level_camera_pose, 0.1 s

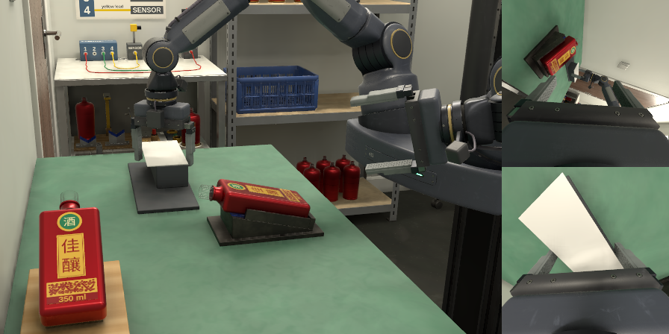R -183 418 1303, 1 100 1, 96 0 -28, 110. L 191 270 974, -91 24 35, -29 -95 -8, 110. Base. Camera 1291, 1 32 95, 100 -2 0
R454604576501600501596500472110 L548567494409524535471405492110 B500500500

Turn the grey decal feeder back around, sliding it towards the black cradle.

R455604575500600500590500456110 L548567494409524535472404492110
